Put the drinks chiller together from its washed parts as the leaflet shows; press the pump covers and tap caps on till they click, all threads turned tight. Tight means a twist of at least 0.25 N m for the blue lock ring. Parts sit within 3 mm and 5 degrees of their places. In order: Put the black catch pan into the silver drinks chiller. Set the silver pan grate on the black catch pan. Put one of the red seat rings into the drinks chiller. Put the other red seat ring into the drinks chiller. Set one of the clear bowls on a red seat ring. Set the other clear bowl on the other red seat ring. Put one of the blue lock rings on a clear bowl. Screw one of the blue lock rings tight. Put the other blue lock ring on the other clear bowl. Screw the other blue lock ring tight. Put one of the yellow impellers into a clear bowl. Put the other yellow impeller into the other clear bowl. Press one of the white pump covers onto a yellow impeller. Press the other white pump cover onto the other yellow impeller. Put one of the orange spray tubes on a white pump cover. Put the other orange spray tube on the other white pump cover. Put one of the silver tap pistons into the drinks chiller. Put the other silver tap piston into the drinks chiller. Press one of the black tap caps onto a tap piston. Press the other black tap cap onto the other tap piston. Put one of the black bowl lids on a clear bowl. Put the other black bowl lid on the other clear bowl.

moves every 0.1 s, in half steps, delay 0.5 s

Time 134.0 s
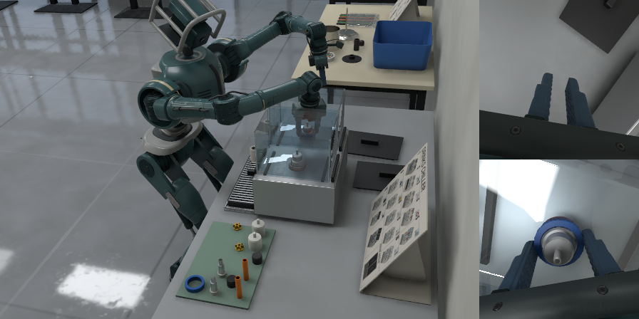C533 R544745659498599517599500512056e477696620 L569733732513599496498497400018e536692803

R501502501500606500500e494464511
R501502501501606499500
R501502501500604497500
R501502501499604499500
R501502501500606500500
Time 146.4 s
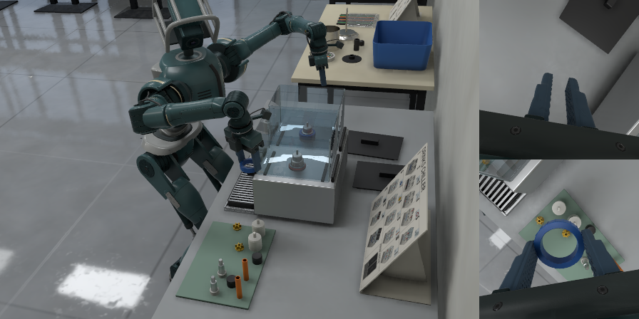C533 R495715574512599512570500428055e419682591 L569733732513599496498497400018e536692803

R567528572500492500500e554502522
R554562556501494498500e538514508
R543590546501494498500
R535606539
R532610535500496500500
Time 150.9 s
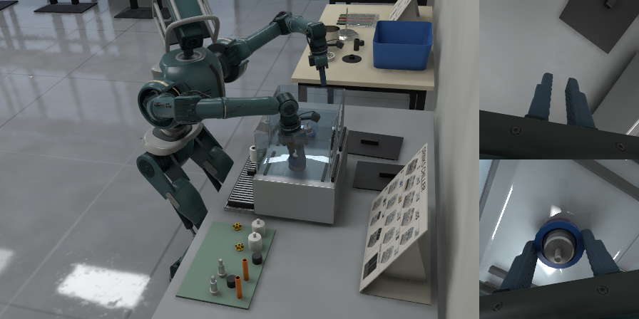C533 R532743614516599506532500405055e449683599 L569733732513599496498497400018e536692803

R500498500499608497500
R500498500498608499500e529502519
R500498500498608499500
R500498500498608499500e529508519
R500498500498610499500
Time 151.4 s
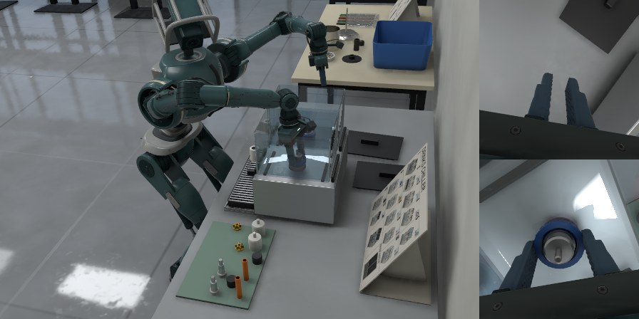C533 R532744614513599490438500421055e451674605 L569733732513599496498497400018e536692803

R500498500498610499500
R500498500496608499500
R500498500498608499500
R500498500498602499500
R500498500498564499500
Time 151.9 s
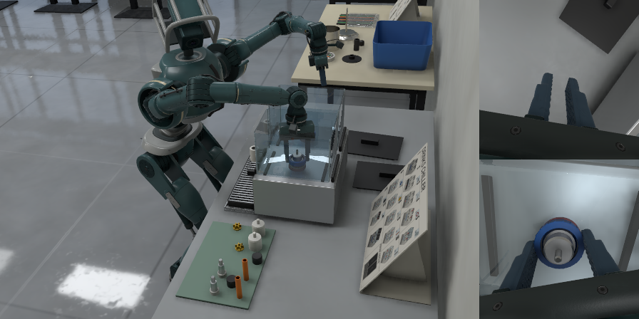C533 R531744614498599484400500508055e459674610 L569733732513599496498497400018e536692803

R500498500498526499500
hold
hold
R501498498498498499511
hold
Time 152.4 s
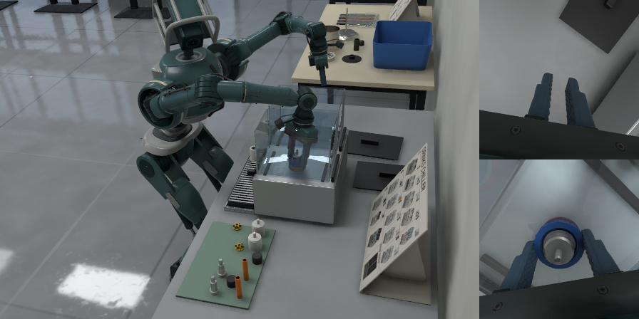C533 R531744614485599492447499585055e465676615 L569733732513599496498497400018e536692803

hold
hold
R500500500499494502500
R500500500499456502500
R502502501500416500500
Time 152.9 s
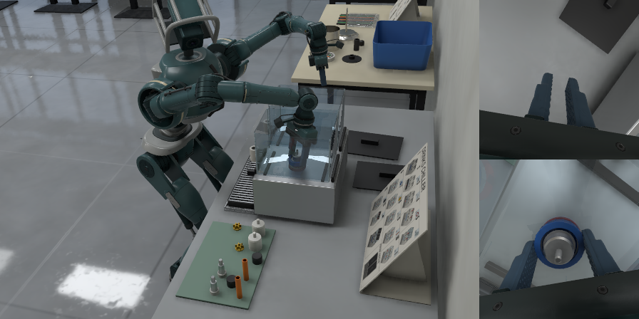C533 R531744614485599492451499587060e465676615 L569733732513599496498497400018e536692803

R502500501500396500500
R502500501500392500500
R502500501500392500500
R502500501502392501500
R502500501501392503500
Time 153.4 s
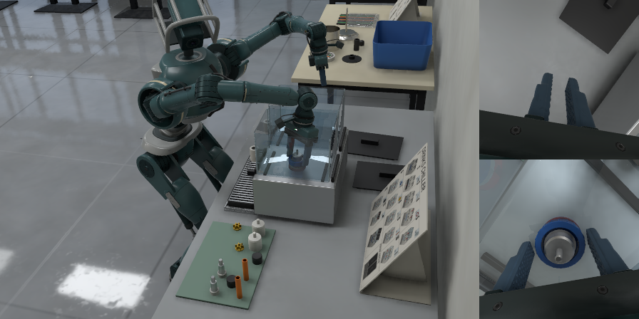C533 R531744614487598489434500575066e465676615 L569733732513599496498497400018e536692803

R502502501499392502500
R502500501500392500500
R499500502500392500500
R499500502502390501500
R501500503499390502500e479520477
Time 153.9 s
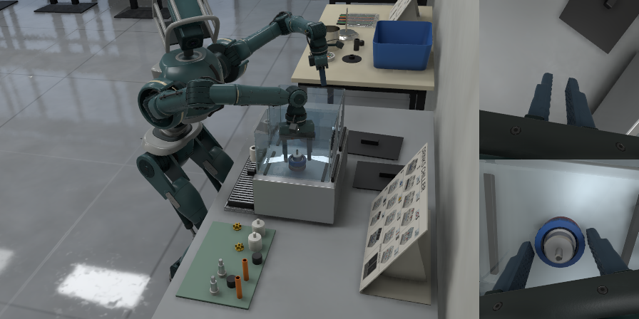C533 R531744614502599483401500486066e458676609 L569733732513599496498496400018e536692803

R501502503499392502500
R499500502500392500500
R498502499502392501500
R500500500501392503500
R499500502499392502500
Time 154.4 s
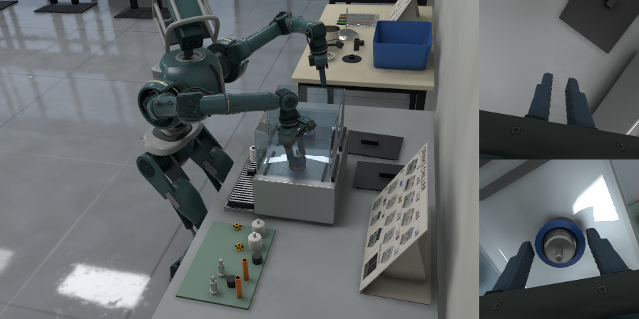C533 R532743614516598493457500410066e451681601 L569733732513599496498496400018e536692803

R499500502500390500500
R497502501500390500500e521518506
R498502499500392500500
R498500499499392502500
R498500499499392502500
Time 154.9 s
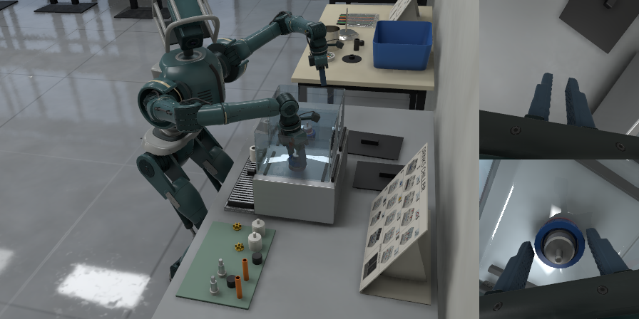C533 R532744615515599508543500410066e449688597 L569733732513599496498497400018e536692803

R500500500499390502500
R500500500500390500500e532500523
R498500499502390501500
R499498497499392502500
R499500497499390502500
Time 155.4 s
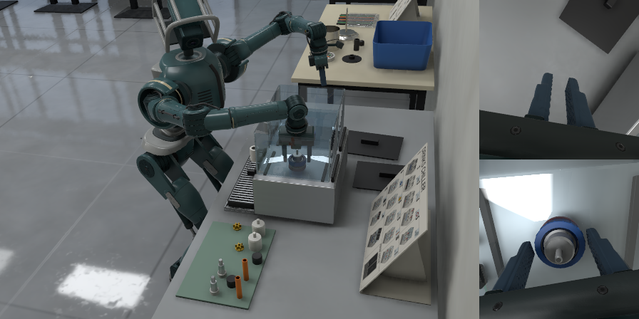C533 R531744615501599517600500496066e455693598 L569733732513599496498497400018e536692803

R500500500500398500487
R500500500500434500500
hold
hold
hold
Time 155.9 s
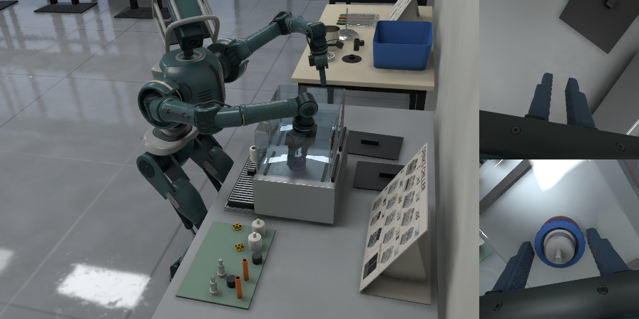C533 R531744615486598510558500582066e463694604 L569733732513599496498497400018e536692803

hold
R500500500500544500500
R500502500500588500500
R499502502500608500500
R500502500500608500500e475494482
R499502502500608500500
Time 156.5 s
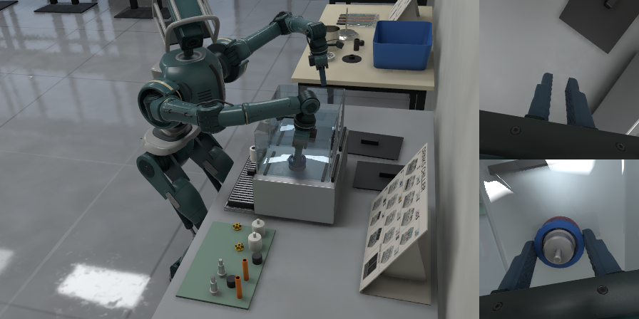C533 R531744615484599504522500597057e465695606 L569733732513599496498497400018e536692803

R502502501499610497500
R502502501499608497500
R502502501501608498500
R502502501501608498500e465480485
R502502501501608498500
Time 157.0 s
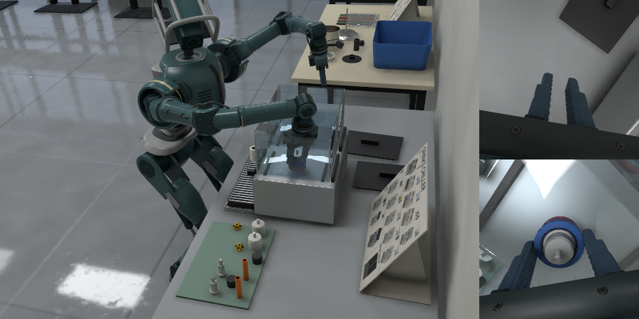C533 R531744615491598515585500552057e462695603 L569733732513599496498496400018e536692803

R502502501499608497500
R502502501499610497500
R502500501501608498500
R500500500501608498500
R500500500500610500500e500466513
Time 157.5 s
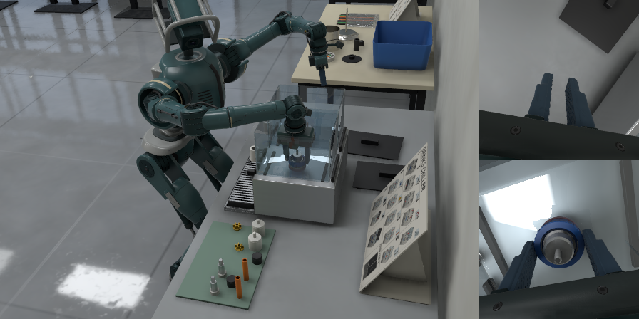C533 R531744615507598516590500457057e453692598 L569733732513599496498497400018e536692803

R500500500500608500500
R500500500500608500500
R500500500500610500500
R500500500500610500500
R500500500500610500500
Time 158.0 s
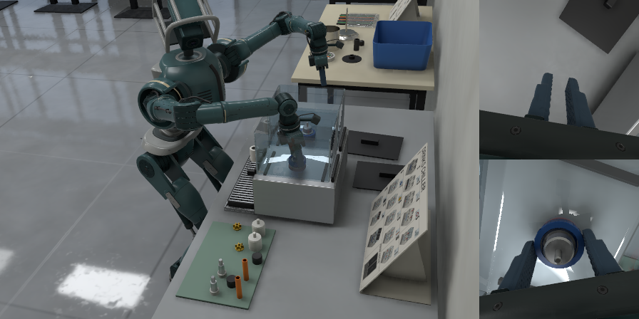C533 R532744614518598503513500401057e448687597 L569733732513599496498497400018e536692803

R500500500498610499500e530478533
R500500500498608499500
R500500500498608499500
R500500500501610498500
R500500500501610498500
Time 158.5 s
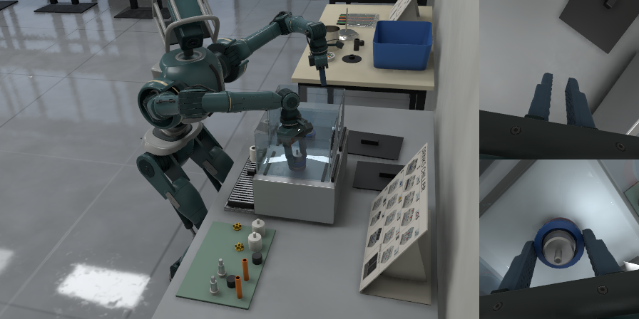C533 R532744614511599487424500435057e452680602 L569733732513599496498497400018e536692803

R500500500498610499500e526498527
R500500500498608499500
R500500500498602499500
R500500500499564497500
R500500500499524497500
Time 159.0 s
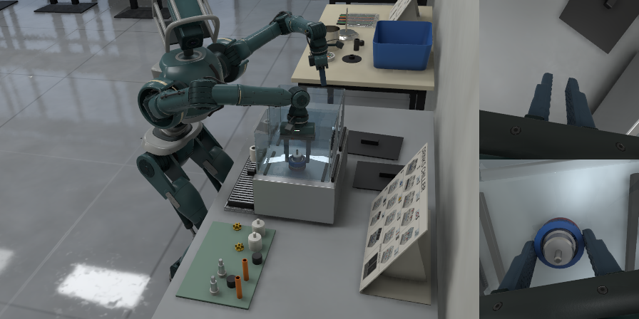C533 R531744614495599484404499527057e460676610 L569733732513599496498497400018e536692803

hold
R501500498498500499500
hold
hold
hold
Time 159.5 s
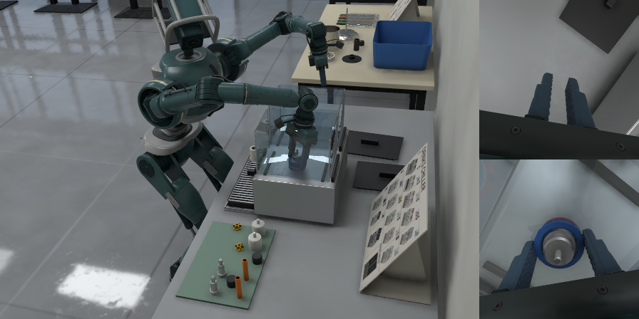C533 R531744614485598492451499587057e465677614 L569733732513599496498497400018e536692803

hold
R501500498498500499510
R501500498498500499509
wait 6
R499500502500476500500
R502500501500434500500
R502498501500404500500
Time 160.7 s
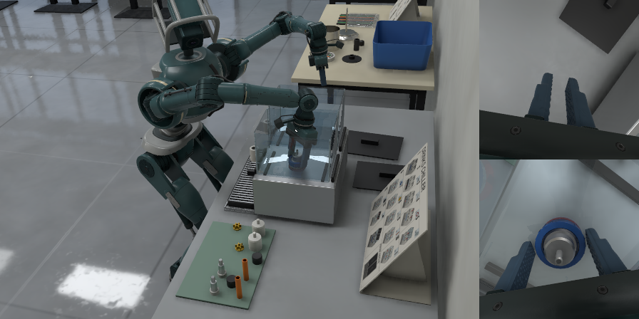C533 R531744614485599492452500588066e465677614 L569733732513599496498497400018e536692803

R502500501500392500500
R503500499499392502500
R502500501499392502500e474498479
R502500501501392503500
R502500501502392501500
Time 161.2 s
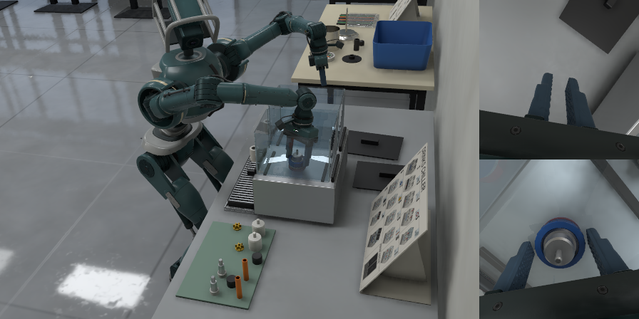C533 R531744614488599487427500569066e464677614 L569733732513599496498497400018e536692803

R502502501502392501500
R501500503500390500500
R499500502500392500500
R499500502500392500500e475518476
R499502502499392502500
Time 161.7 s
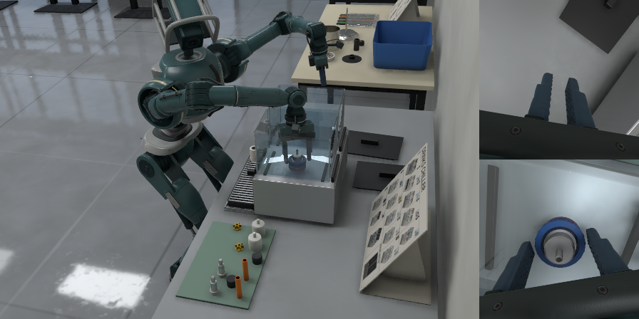C533 R532744614504598483403500477066e458676608 L569733733513599496498496400018e536692803

R501500503499390502500
R500500500499392502500
R500500500502392501500
R499502502502392501500
R497502501500390500500
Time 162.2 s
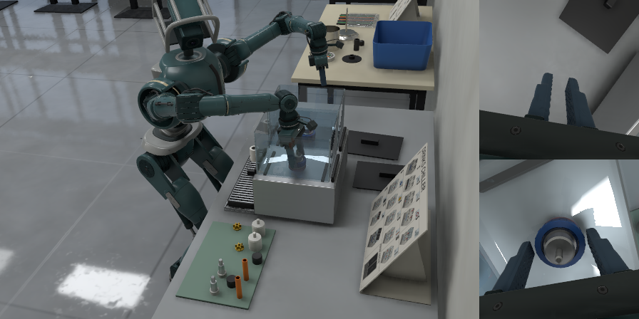C533 R532744615516598494466500406066e450681600 L569733732513599496498496400018e536692803

R497500501499390502500e519518505
R500500500499392502500
R499500502500392500500
R498500499500390500500
R498500499499390502500
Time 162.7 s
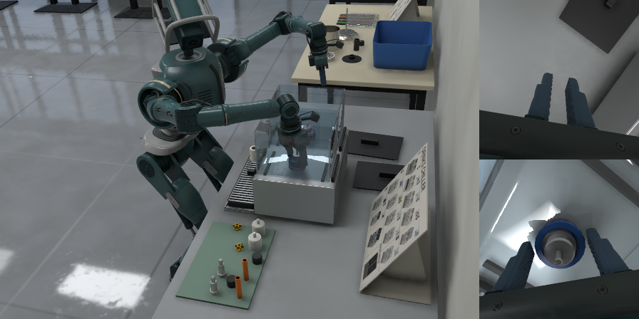C533 R532744615514598511560500420066e449689597 L569733732513599496498497400018e536692803

R498500499499390502500
R498500499499392502500e532500523
R499500497502392501500
R501500498502392501500
R501500498500390500500
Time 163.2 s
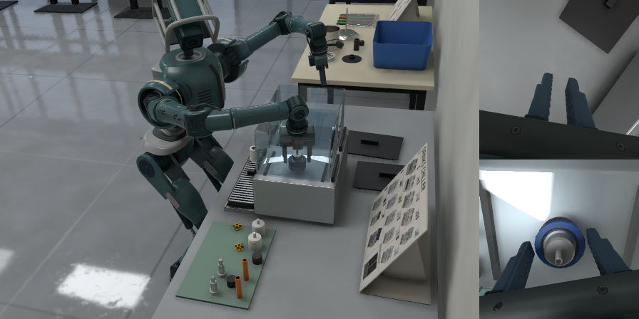C533 R531744615499599517600500507066e455694599 L569733732513599496498497400018e536692803

R501500498499414502487
R500500500499456502500
hold
hold
hold
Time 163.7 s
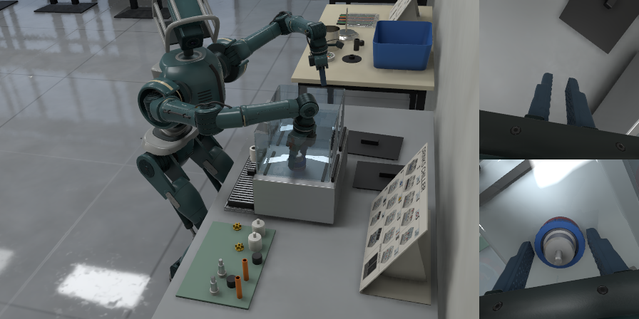C533 R531744614485598509549499587066e463695604 L569733732513599496498497400018e536692803

hold
R500500500498546499500
R499500502499590497500e483494487
R499500502499608497500
R499500502500608500500
R499502502500608500500
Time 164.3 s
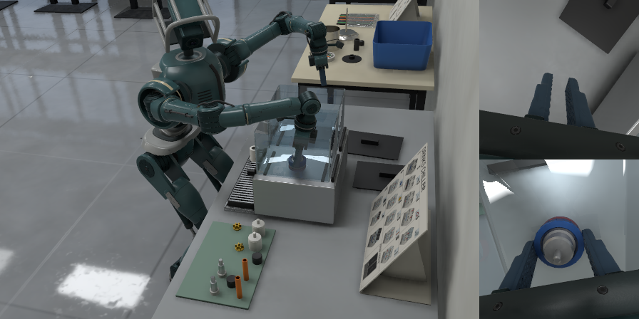C533 R531744614483598504522500598056e465695606 L569733732513599496498497400018e536692803

R499502502500608500500
R501502503501608498500
R501502503501610498500e467484481
R501502503500610500500
R502500501500608500500
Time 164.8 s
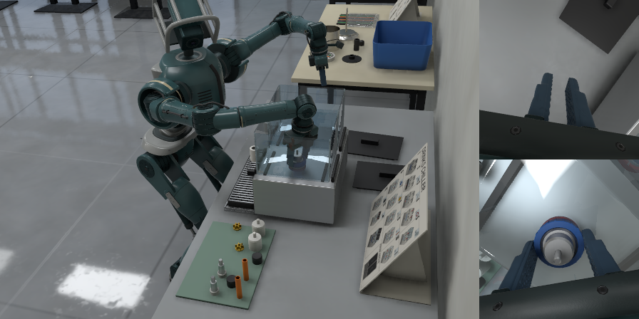C533 R531744615491598515586500552056e461695603 L569733732513599496498497400018e536692803

R502500501501608498500
R502500501501610498500
R502500501501610498500e487474501
R500500500500608500500
R500500500500608500500
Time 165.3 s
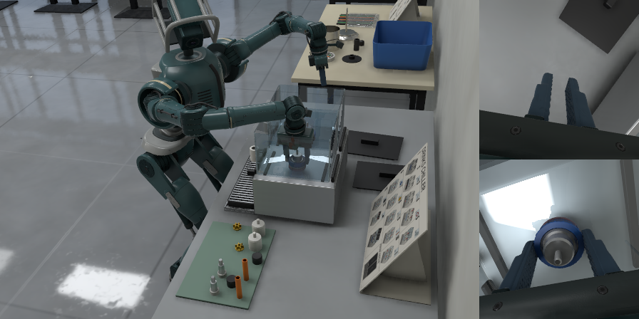C533 R531744615507599515590500457056e453692598 L569733732513599496498497400018e536692803

R500500500501608498500e507468515
R500500500501610498500
R500500500500610500500
R500500500500608500500
R500500500500608500500
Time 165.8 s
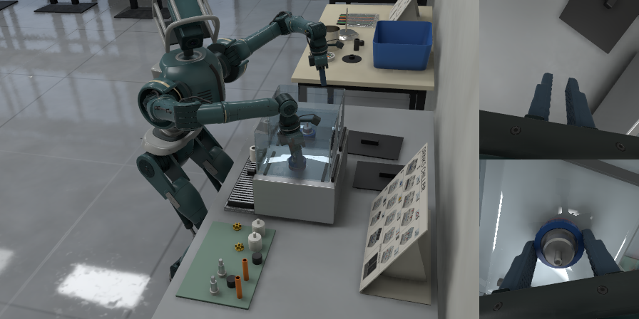C533 R532745614517599502514500401056e449687597 L569733732513599496498497400018e536692803

R500500500500610500500e532480533
R500500500500610500500
R500500500498608499500
R500500500498610499500
R500500500498610499500
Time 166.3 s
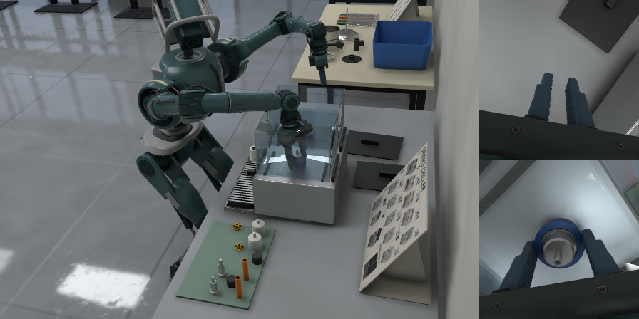C533 R532745614512598487425500434056e452680602 L569733732513599496498497400018e536692803

R500500500501610498500
R500500500499608497500
R500500500498600499500e518500520
R500498500498564499500
R500498500498524499500
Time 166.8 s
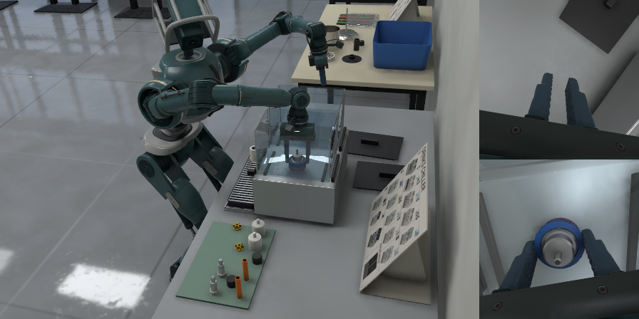C533 R531745614495598483404500528056e460677610 L569733732513599496498497400018e536692803

hold
hold
hold
hold
hold
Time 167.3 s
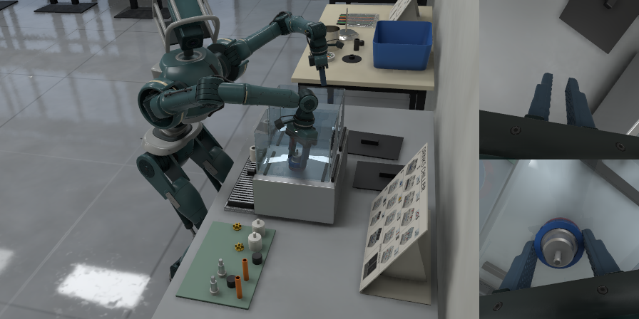C533 R531745614484598492451499587056e466677615 L569733732513599496498497400018e536692803

R501496498
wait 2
R501496498501500498510
hold
R500500500500500500500
hold
R500502500499476502500
R500500500500432500500
R502500501500398500500
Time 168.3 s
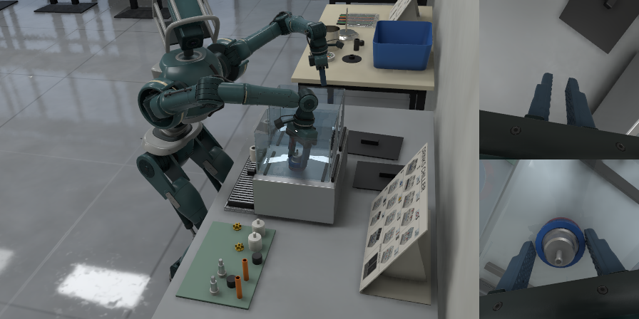C533 R531744614485599492451500587065e465677614 L569733732513599496498497400018e536692803

R502500501500388500500
R502500501499386502500
R502500501502386501500
R502500501502386501500
R502502501500388500500e470506472
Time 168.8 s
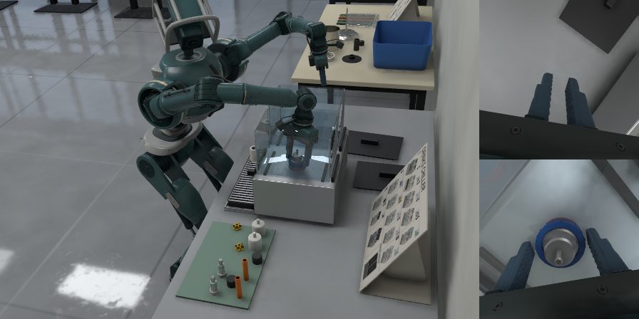C533 R531745614488599487427500568066e464677614 L569733732513599496498497400018e536692803

R501502503499388502500
R501500503499386502500
R499500502500386500500
R500500500500386500500
R499500502501388503500
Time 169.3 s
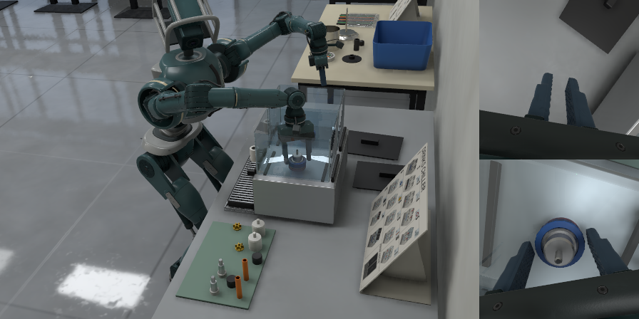C533 R532745614505599484404500471066e457678607 L569733732513599496498496400018e536692803

R501500503501386503500
R499500502500386500500
R500502500500386500500e502522494
R500502500500386500500
R499500502499386502500
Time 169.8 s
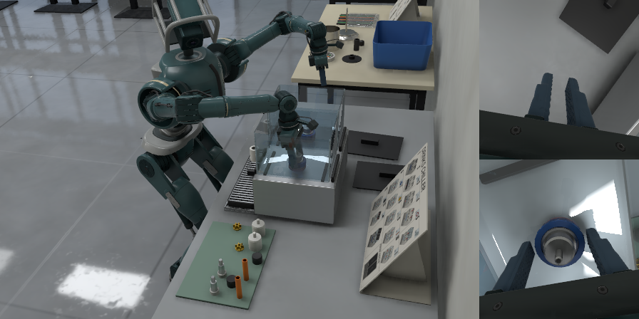C533 R532745614517598495476500403066e450683599 L569733732513599496498497400018e536692803

R497500501499386502500
R497500501501386503500
R498500499502384501500
R498500499500386500500
R498500499500386500500e536504522
